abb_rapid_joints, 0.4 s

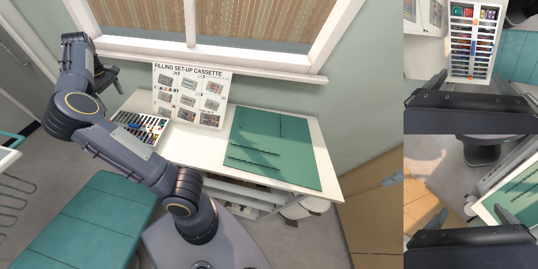R joints -16 13 10 77 -20 100 25, 412 -167 309, 0 0 -100, 0 100 0, 110. L joints -47 -32 -98 53 -42 98 54, 30 719 210, 0 0 -100, -79 -61 0, 110. Torso joints 414. Base. Head 52 52. Camera 18 60 621, 39 49 -78, 78 -62 0
T_ROB_R: MoveAbsJ [-16.0,12.8,10.5,76.6,-20.5,99.5,24.6], vmax, fine, tool0;
T_ROB_R: g_MoveTo 110.0;
T_ROB_L: MoveAbsJ [-46.9,-31.7,-98.5,52.7,-41.9,97.7,54.5], vmax, fine, tool0;
T_ROB_L: g_MoveTo 110.0;
Set_torso [414.0];
Set_base [0.0,0.0,0.0];
Set_head [51.5,51.6];

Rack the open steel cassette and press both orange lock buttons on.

T_ROB_L: MoveAbsJ [-46.8,-31.4,-98.3,52.8,-41.7,97.9,54.8], vmax, fine, tool0;
Set_base [0.0,-0.1,0.0];
